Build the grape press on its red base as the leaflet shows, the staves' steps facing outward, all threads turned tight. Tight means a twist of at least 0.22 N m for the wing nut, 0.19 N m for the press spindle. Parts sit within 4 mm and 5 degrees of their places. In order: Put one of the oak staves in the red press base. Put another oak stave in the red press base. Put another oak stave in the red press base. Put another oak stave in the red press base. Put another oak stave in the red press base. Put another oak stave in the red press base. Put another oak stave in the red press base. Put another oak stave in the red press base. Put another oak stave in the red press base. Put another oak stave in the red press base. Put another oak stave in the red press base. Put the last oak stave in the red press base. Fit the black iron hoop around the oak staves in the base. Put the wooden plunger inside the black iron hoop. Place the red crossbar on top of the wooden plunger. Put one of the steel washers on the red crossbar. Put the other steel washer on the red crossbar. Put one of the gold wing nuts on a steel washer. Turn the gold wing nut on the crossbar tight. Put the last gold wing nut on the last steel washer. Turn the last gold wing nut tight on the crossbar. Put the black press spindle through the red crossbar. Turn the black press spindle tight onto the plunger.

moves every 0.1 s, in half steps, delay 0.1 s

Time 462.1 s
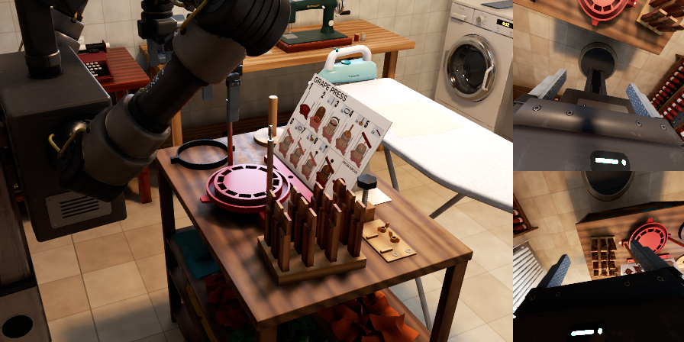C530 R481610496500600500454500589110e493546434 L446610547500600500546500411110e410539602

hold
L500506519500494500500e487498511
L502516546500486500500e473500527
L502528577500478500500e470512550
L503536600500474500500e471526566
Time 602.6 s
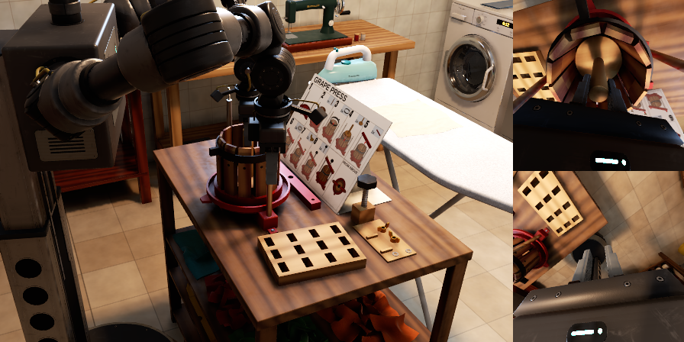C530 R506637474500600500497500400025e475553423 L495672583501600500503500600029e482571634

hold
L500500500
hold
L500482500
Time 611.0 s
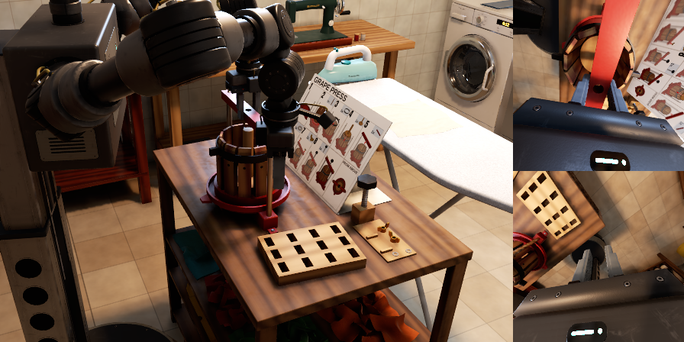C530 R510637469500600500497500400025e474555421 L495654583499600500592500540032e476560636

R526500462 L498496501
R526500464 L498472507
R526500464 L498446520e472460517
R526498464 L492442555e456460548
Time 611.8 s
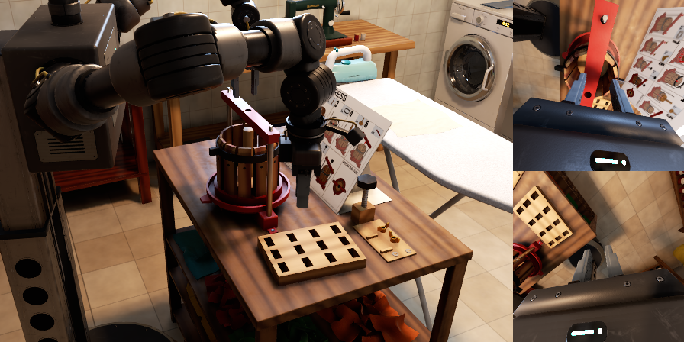C530 R520637454500600500497500400025e473558417 L493642599500600500592500540044e465553651

R517500474 L484482621e424494579
R512500479 L484484602e430486558
R510500484 L487486578e446490540
L494492546
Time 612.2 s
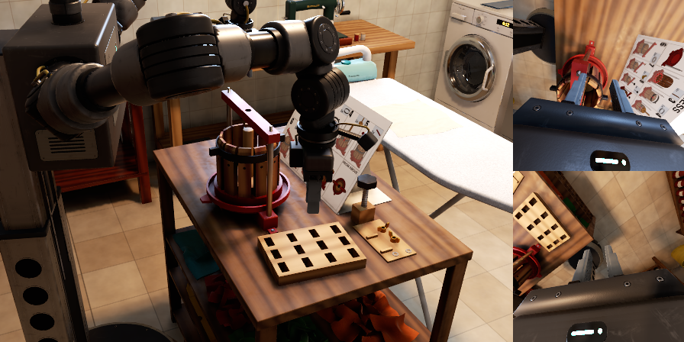C530 R524637449500600500497500400025e473558417 L490639623500600499592500540044e450552667

hold
hold
hold
hold
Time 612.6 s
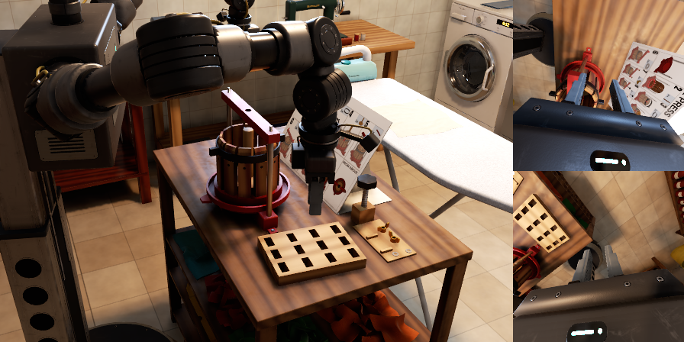C530 R525637448500600500497500400025e473558417 L489638629500600500592500540044e446552670

hold
hold
R499498503 L498500501
hold
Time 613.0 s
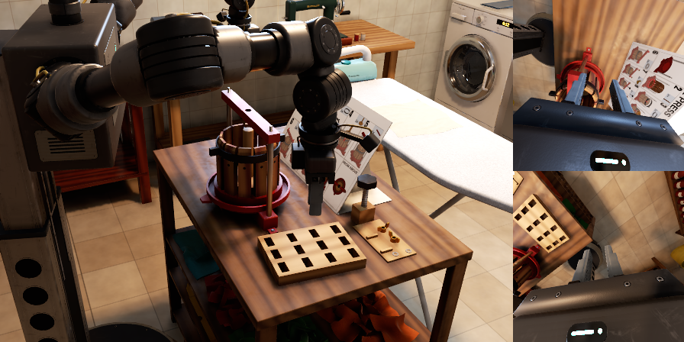C530 R525637448500600500497500400025e473558417 L489638629500600500592500540044e446552670

hold
hold
B500500502
B500500507
B500500514
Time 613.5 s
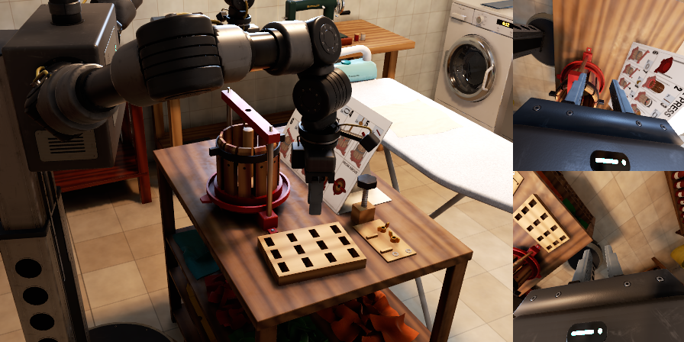C530 R525637448500600500497500400025e473558417 L489638629500600500592500540044e446552670

B500500522
L499500503 B500500530
B501500538
L497500503 B501500544
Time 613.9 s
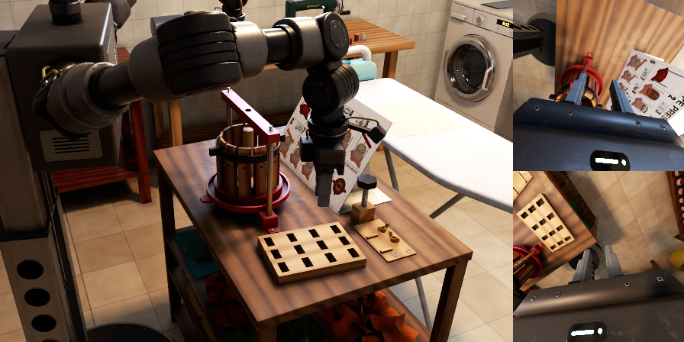C530 R530637457500600500503500400025e480558423 L483638635500600500589500545044e438552673

R501500504 B501500550
L499500503 B500500557
B500500562
B501500568
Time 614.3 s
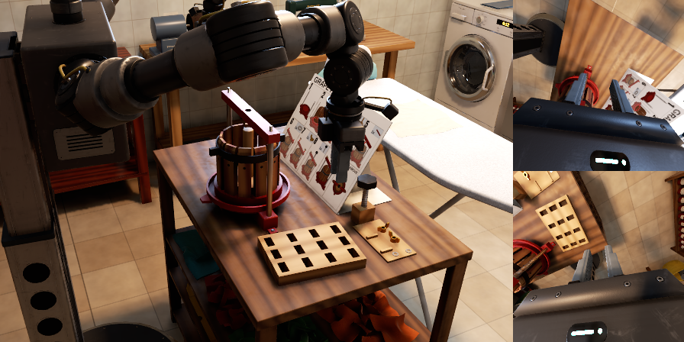C530 R541637479500600500518500402025e497558438 L468638648500600500582500558044e417552680

B501500573
R501498502 B501500576
B501500578
B501500581
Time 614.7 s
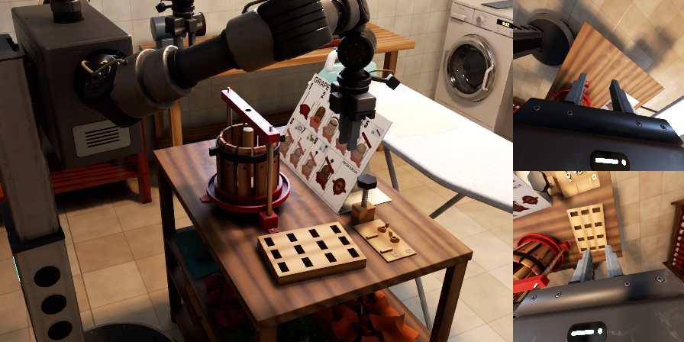C530 R550637514500600500539500408025e516558464 L443638663500600500567500574044e387552684

B501500582
L497498499 B501500584
R498500501 B501500584
B501500584
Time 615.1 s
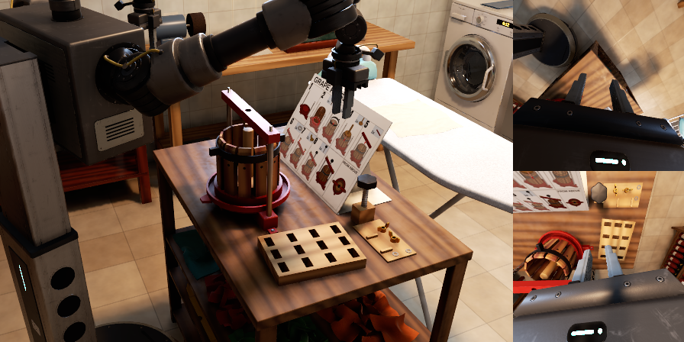C530 R552637555500600500560500420025e530558499 L411638674500600500547500588044e352552679

B501500583
B501500582
B501500580
B501500575
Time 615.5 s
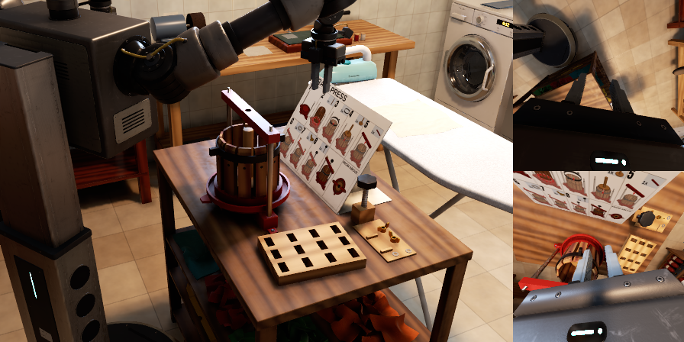C530 R543637596500600500578500437025e536558536 L377638676500600500524500597044e318552667

B501500572
B500500569
B500500564
B501500558
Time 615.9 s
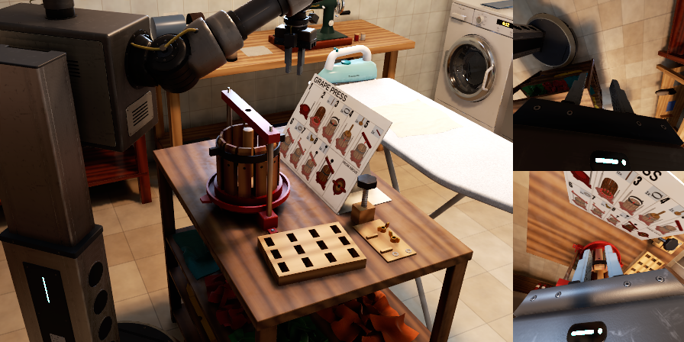C530 R527637629500600500590500456025e533558568 L348638671500600500502500600044e292552649

R501498497 B501500551
L503500501 B501500544
B500500537
R503500497 B500500531
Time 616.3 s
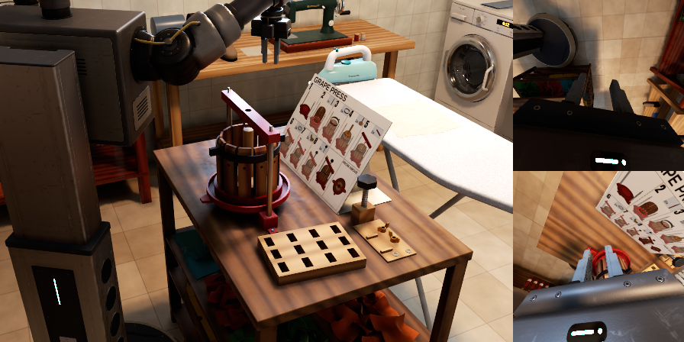C530 R511637649500600500596500470025e527558591 L328638663500600500487500599044e276552633

B500500524
R501500497 B501500516
R501502497 L503500501 B500500508
R502502499 B496500505
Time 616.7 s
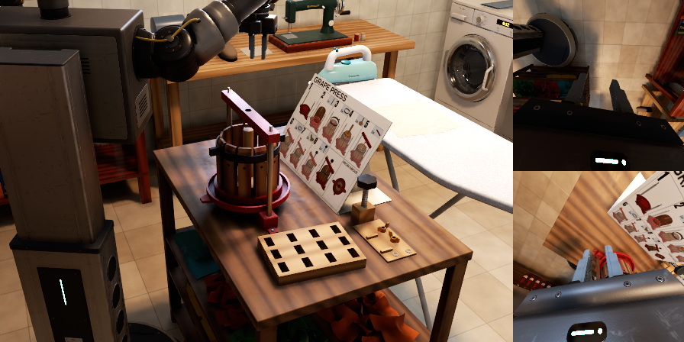C530 R503637658500600500597500478025e523558601 L319638658500600500479500598044e270552625

B485500512
B471500525
B457499536
R492490488 L493496483 B447498546
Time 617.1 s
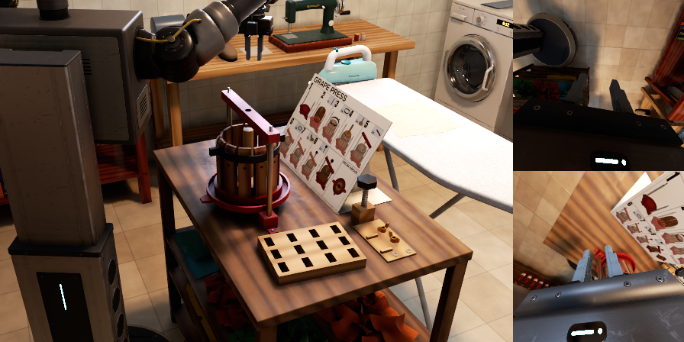C530 R499638658500600499598500481025e520558600 L315638652499600499475501597044e267552614

L494496487 B441497551
B441497551
L503500503 B442498548
B448498542
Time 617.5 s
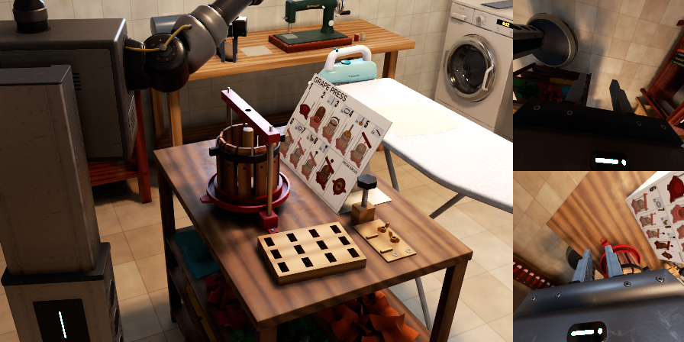C530 R478636647500600500600500496025e510558596 L298638613500600500461500592044e256552572

B460499534
R501502504 B471499525
L499502509500500500500 B486500512
R501504508 B497500498
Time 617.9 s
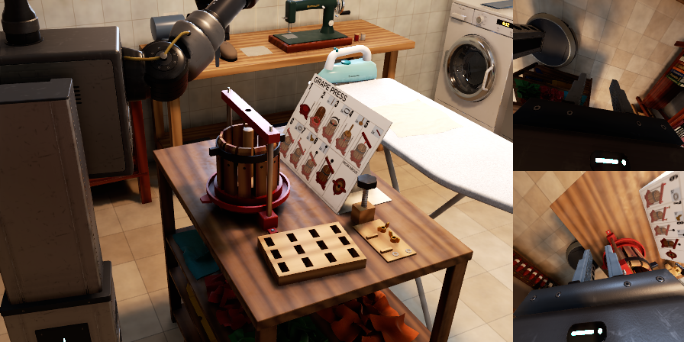C530 R467636637500600501600500507025e503558590 L291637585500600500452500588044e253552539

B501500485
L504502507 B501500474
R507500496 L506498498 B502500463
L504496494 B502500452
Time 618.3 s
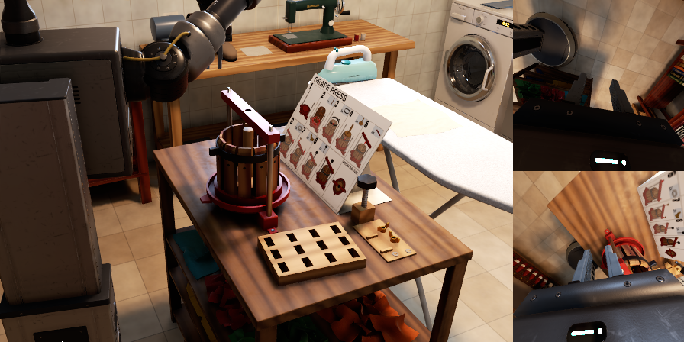C530 R472637636500600500600500503025e506558585 L294638589500600500455500589044e255552543

B501500444
R503502501 B501500437
L503502503 B502500430
B502500425
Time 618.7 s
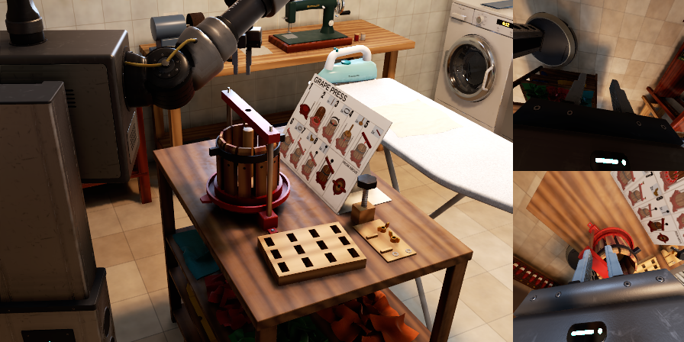C530 R494637620500600500599500487025e520558566 L311638603500600500470500595044e266552565

R503500497 B502500422
B502500419
B502500421
B502500423
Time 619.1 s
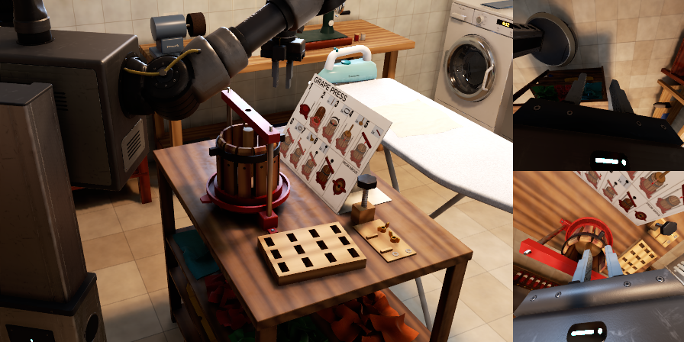C530 R522637594500600500594500465025e534558535 L340638620500600500493500600044e286552593

B502500427
B502500432
B502500439
R498498501 B501500446
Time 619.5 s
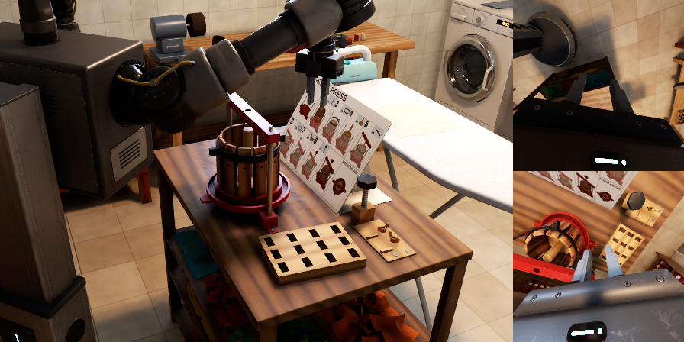C530 R541637564500600500584500445025e540558503 L369638629500600500514500599044e311552614

B501500457
R496498501 L496500501 B501500468
R497498503 L494500502 B501500479
R497500505 B500500490
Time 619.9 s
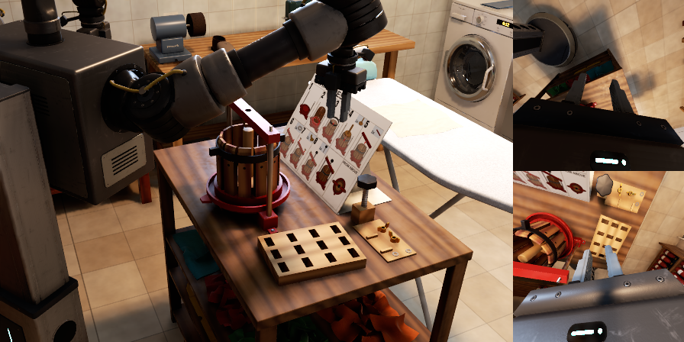C530 R549637543500600500575500434025e540558483 L387638630500600500528500596044e328552624

R497500505 L496500501
hold
hold
hold
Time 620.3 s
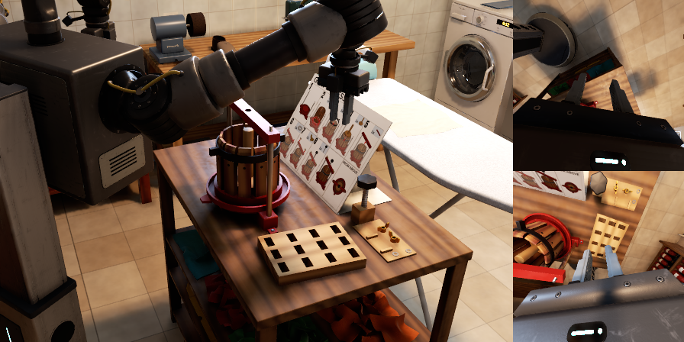C530 R550637541500600500574500433025e540558481 L389638631500600500529500596044e330552625

hold
R518528492
R537558486
R556588478
